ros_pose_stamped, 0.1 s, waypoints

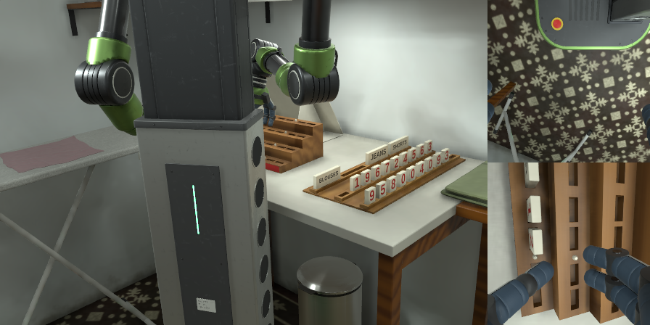R 423 36 992, 41 -2 -91, 85 -37 39, 26, tips 0 -22 145, 12 21 147, -12 21 147. L 91 221 773, 3 -1 -100, -100 9 -3, 126, tips 0 75 145, 12 -74 147, -12 -74 147. Base. Camera -1035 -438 1398, 88 33 -33, 33 -94 -7
right_pose: {position: {x: 0.4226, y: 0.0362, z: 0.9916}, orientation: {x: 0.809, y: 0.548, z: 0.169, w: 0.124}}
right_gripper: {position: 0.0257}
right_thumb: {thumb_x: 0.0000, thumb_y: -0.0220, thumb_z: 0.1450}
right_index: {index_x: 0.0115, index_y: 0.0210, index_z: 0.1467}
right_middle: {middle_x: -0.0115, middle_y: 0.0206, middle_z: 0.1469}
left_pose: {position: {x: 0.0912, y: 0.2215, z: 0.7728}, orientation: {x: -0.673, y: 0.739, z: -0.011, w: 0.007}}
left_gripper: {position: 0.1261}
left_thumb: {thumb_x: 0.0000, thumb_y: 0.0752, thumb_z: 0.1454}
left_index: {index_x: 0.0115, index_y: -0.0741, index_z: 0.1465}
left_middle: {middle_x: -0.0115, middle_y: -0.0741, middle_z: 0.1465}
base: {forward: 0.0000, left: 0.0000, turn_left: 0.000}

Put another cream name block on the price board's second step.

right_pose: {position: {x: 0.4450, y: -0.0254, z: 1.0056}, orientation: {x: 0.741, y: 0.625, z: 0.198, w: 0.142}}
right_gripper: {position: 0.0244}
right_index: {index_x: 0.0115, index_y: 0.0211, index_z: 0.1466}
right_middle: {middle_x: -0.0115, middle_y: 0.0207, middle_z: 0.1469}
left_pose: {position: {x: 0.0916, y: 0.2217, z: 0.7728}, orientation: {x: -0.675, y: 0.737, z: -0.011, w: 0.010}}
base: {forward: 0.0001, left: -0.0002, turn_left: 0.000}
